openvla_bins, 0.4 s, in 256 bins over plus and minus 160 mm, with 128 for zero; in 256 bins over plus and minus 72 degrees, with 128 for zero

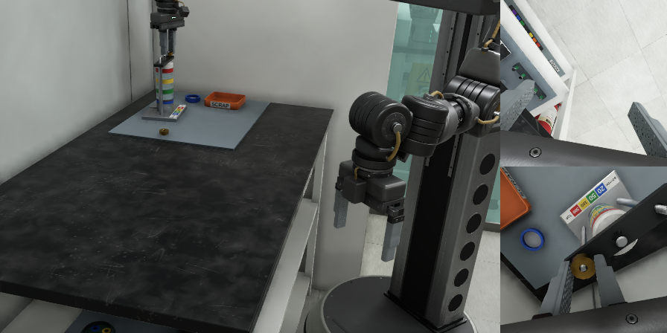R -261 -369 1754, -5 92 40, -54 31 -78, 26. L 191 118 932, -4 92 39, 51 36 -78, 110. Base. Camera 1348, 4 -92 -39

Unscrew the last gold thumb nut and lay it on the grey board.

128 128 128 131 54 96 41 128 128 128 128 128 128 255 128 128 128
